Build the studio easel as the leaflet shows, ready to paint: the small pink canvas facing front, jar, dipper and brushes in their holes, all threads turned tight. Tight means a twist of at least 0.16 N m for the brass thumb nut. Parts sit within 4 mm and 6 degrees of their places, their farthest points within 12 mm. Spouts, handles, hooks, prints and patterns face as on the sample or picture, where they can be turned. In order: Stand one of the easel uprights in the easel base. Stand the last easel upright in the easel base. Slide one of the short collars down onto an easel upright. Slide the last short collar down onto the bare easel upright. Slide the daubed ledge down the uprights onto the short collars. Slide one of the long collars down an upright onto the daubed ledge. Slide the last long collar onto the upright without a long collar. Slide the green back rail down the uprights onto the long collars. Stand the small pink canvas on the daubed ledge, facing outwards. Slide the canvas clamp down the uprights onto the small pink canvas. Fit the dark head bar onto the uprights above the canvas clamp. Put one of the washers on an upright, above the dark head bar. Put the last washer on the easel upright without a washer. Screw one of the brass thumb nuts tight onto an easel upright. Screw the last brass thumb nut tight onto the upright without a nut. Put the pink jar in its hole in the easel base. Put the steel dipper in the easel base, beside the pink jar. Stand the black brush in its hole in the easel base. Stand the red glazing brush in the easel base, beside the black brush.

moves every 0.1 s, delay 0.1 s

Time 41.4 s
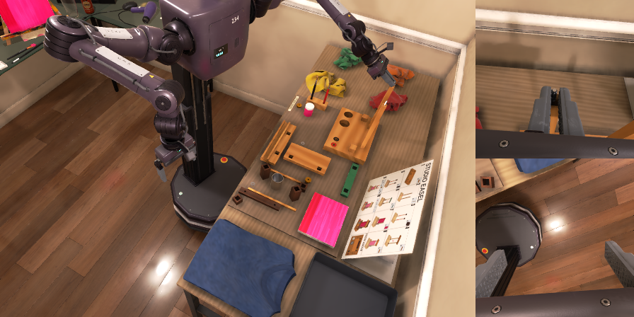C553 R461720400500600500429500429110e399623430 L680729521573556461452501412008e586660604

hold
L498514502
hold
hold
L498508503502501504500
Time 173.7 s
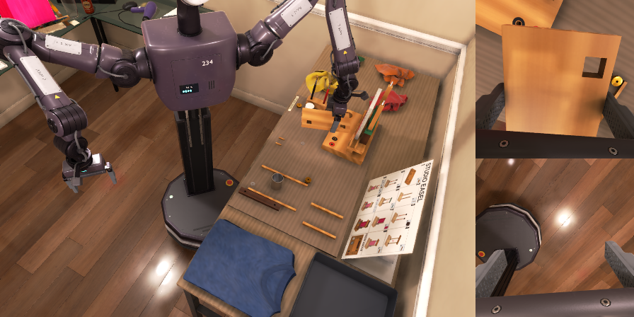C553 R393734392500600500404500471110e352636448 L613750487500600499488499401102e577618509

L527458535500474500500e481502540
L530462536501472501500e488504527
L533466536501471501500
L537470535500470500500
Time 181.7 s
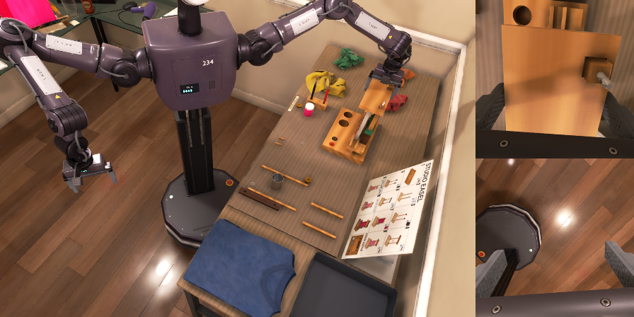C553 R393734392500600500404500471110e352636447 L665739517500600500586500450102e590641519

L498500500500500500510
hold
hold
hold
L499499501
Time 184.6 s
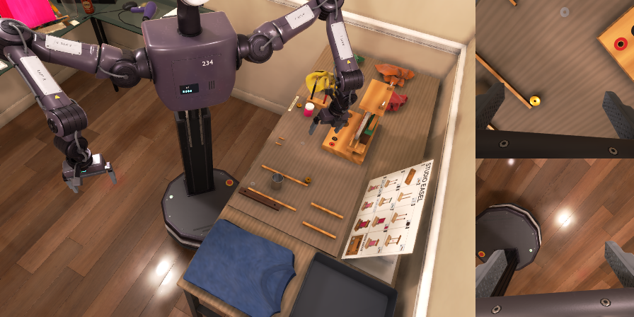C553 R393734392500600500404500471110e352637448 L600759474486599506597512522110e588646529

L486512494502496501500
L493506499
L497501501
hold
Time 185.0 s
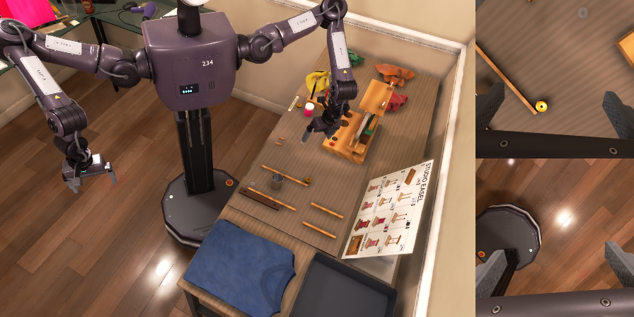C553 R393734392500600500404500471110e352637448 L595764472484598508595513528110e591652525

hold
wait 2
L500500501
L501500501
hold
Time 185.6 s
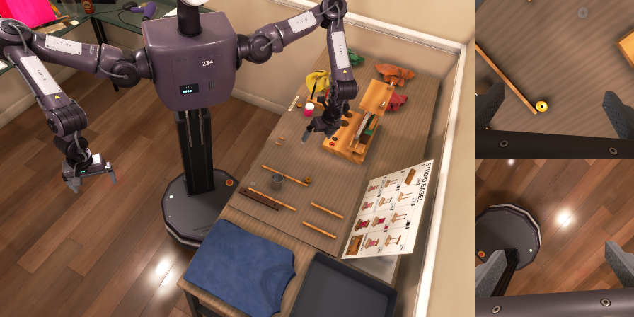C553 R393734392500600500404500471110e352637448 L595764472484598508595513527110e591652525

L500500501
hold
hold
R499497501 L499497501
R499491501e500492499 L499491501e501493499
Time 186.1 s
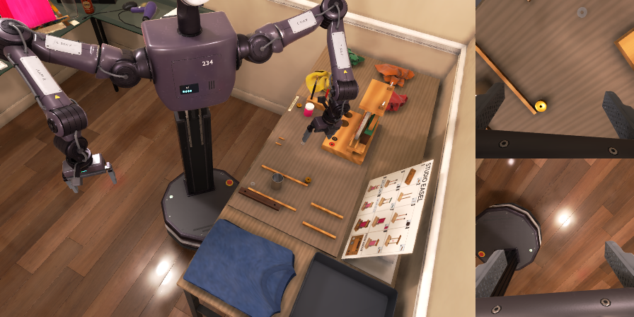C553 R393734392500600500404500471110e352637448 L595764472484598508595513527110e591652525

R499483501e500483498 L499482501e501484499
R499477501e500478499 L499477501e501479499
R499475502e500478500 L499474501e500478500
R499475501e501478500 L500474501e500478500
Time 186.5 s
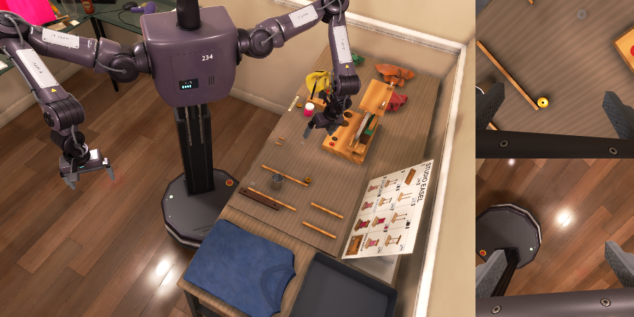C553 R393727392500600500404500471110e352630448 L595757472484598508595513527110e591645526

R499479501e501480499 L500479501e501481499
R500486501e500483496 L499486501e503485497
R500494501e499491496 Le503493497
hold
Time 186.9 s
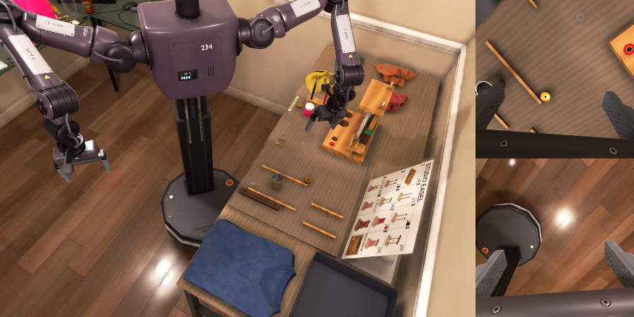C553 R393718392500600500404500471110e352621448 L595748472484598508595513527110e591636526

hold
hold
hold
L493501498499503501460
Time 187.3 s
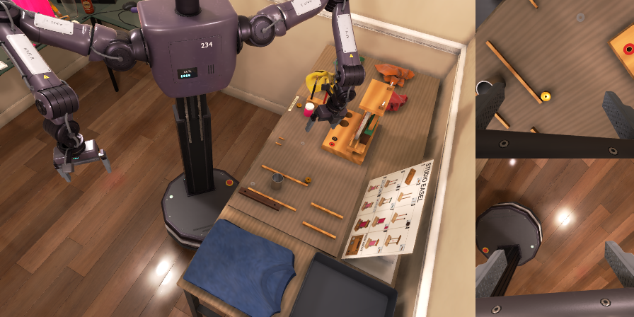C553 R393718392500600500404500471110e352620448 L595748472484598508595513527110e591636525

L486505494497508503460
L475511487493515505460
L465515481491521506500
L457518478489526506500
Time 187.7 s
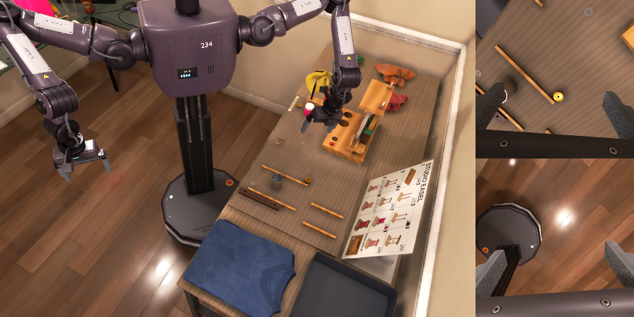C553 R393718392500600500404500471110e352620447 L589751469481598505597519514110e592638524

L453521476487529507460
L451521475487530506460
L452520475487531504469
L453519475487531503500
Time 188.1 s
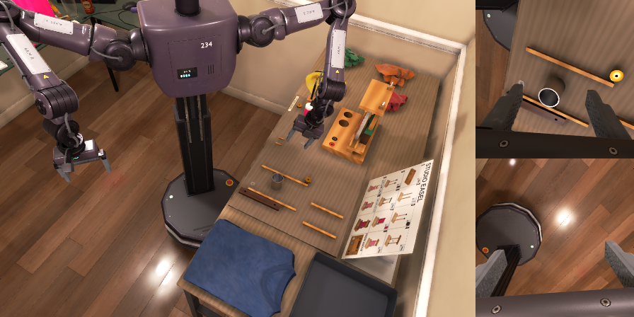C553 R393718392500600500404500471110e352620447 L569760459471596498591527468070e596648519

L455519475487531503500
L458518476488531501500
L459517477488531500500
L462515477489532499500
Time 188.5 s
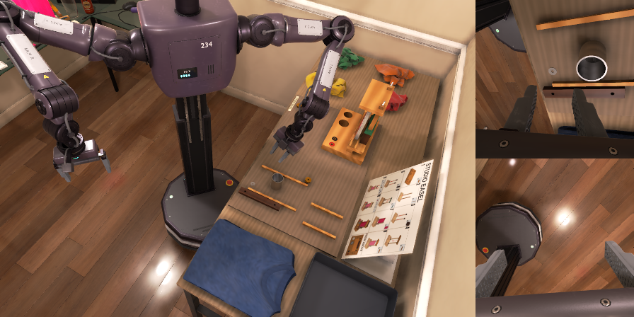C553 R393718392500600500404500471110e352620448 L548768448465594496564521426039e598665510

L466514478490532498500
L471512478491532497500
L475510480492532497500e490528464
L480508482494533496500
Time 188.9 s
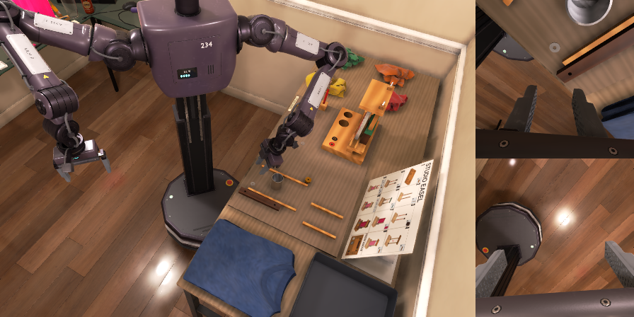C553 R393718392500600500404500471110e352620448 L532775439465594499520506402039e594683498

L485507483495533496500
L490505486497530496500
L494503489499526496500
L497502493500518497500e492501472
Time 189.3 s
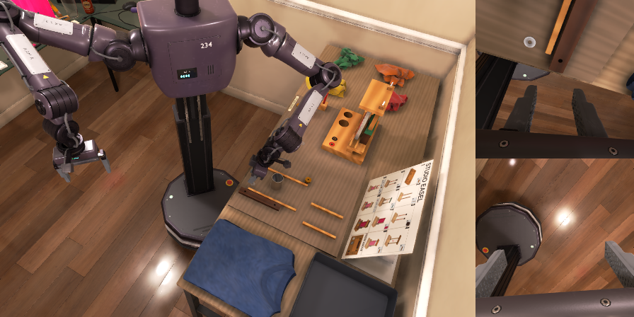C553 R392718391500600500404500471110e352620448 L525778431472596508471499404039e588692482

L499501496500511498500e497495479
L500500499500505499500e499496488
hold
hold
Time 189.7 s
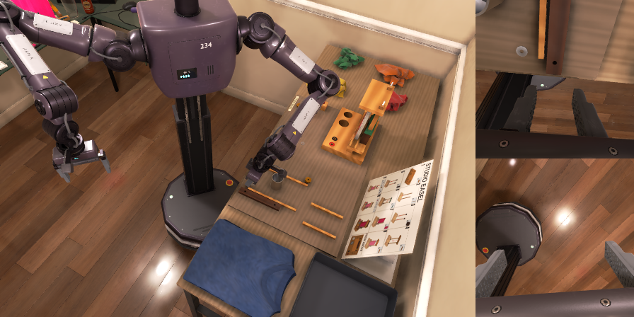C553 R392718391500600500404500471110e352620448 L524779428477597513453501412039e586691473

L500500501499500500500
hold
hold
L499507502
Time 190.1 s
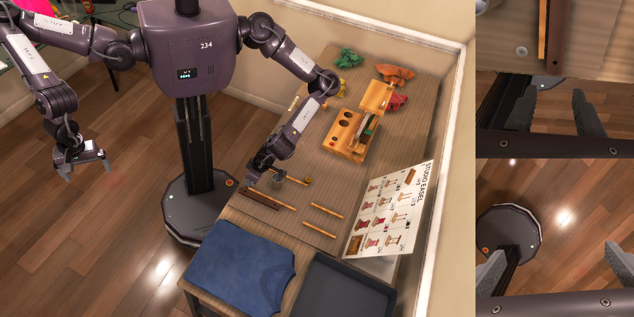C553 R392718392500600500404500471110e352620448 L524779428477597512453500412039e586691473

L497516503
L493527505
L491536506
L491538506
